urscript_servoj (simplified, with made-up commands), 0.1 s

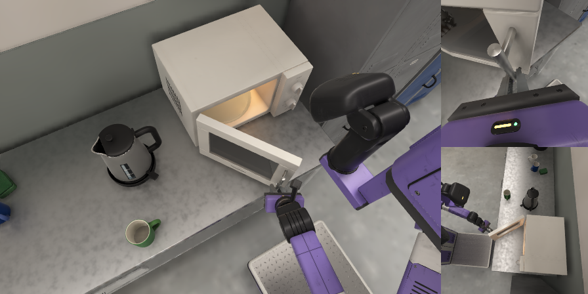R joints 47 -75 -42 134 -57 -34 22, 528 146 105, 54 -29 -79, -48 -88 0, 12. Torso joints 608. Camera 367 467 1048, 37 -22 -90, -48 -88 2
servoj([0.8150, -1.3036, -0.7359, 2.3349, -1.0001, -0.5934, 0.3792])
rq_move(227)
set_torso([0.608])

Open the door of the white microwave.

servoj([0.7740, -1.3537, -0.7964, 2.2367, -1.3168, -0.5813, 0.7053])
rq_move(255)
